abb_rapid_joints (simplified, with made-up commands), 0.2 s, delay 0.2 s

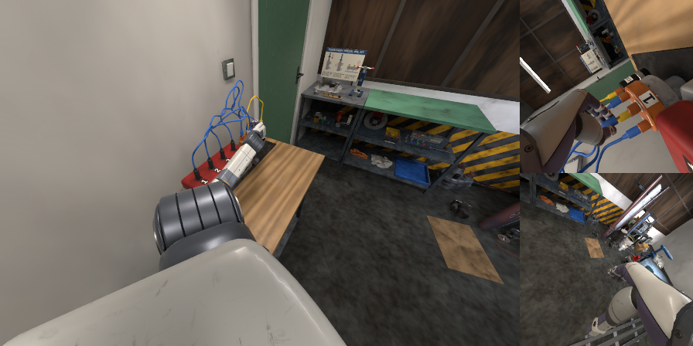R joints 76 34 -61 109 51 -98 61, 574 -116 318, 0 0 -100, 100 0 0, 96, tips 15 -12 123, 21 106 124, 4 106 125, -13 107 122, -28 104 102. L joints -4 39 37 85 -13 -39 -40, 400 828 200, -15 97 -20, -99 -14 7, 10, tips 17 -32 125, 23 -58 128, 3 -56 126, -12 -52 121, -28 -49 109. Torso joints 745. Base. Head 64 43. Camera 86 74 661, 32 65 -69, 90 -44 0
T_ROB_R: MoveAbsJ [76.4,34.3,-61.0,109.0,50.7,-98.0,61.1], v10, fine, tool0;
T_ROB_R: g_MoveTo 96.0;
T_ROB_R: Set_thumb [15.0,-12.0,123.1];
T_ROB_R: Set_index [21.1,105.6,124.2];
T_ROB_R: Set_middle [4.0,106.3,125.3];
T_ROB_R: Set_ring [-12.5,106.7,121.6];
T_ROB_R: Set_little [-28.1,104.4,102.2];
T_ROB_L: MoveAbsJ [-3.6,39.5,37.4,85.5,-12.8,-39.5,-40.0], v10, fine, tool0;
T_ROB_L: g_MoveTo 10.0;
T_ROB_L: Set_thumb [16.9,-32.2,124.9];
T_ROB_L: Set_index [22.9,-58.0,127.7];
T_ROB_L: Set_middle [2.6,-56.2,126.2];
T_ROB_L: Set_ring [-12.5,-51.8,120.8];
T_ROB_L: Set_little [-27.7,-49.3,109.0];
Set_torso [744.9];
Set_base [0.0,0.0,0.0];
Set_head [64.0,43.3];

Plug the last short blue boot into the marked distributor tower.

T_ROB_R: Set_thumb [14.9,-12.0,123.1];
T_ROB_L: MoveAbsJ [-3.0,37.9,37.0,82.9,-14.9,-36.9,-38.9], v60, fine, tool0;
T_ROB_L: g_MoveTo 0.3;
T_ROB_L: Set_thumb [19.6,-68.3,108.9];
T_ROB_L: Set_index [19.0,-32.7,117.3];
T_ROB_L: Set_middle [4.4,-45.6,121.1];
T_ROB_L: Set_ring [-12.1,-49.6,119.9];
T_ROB_L: Set_little [-27.5,-49.7,108.8];
Set_base [-0.1,0.1,0.0];
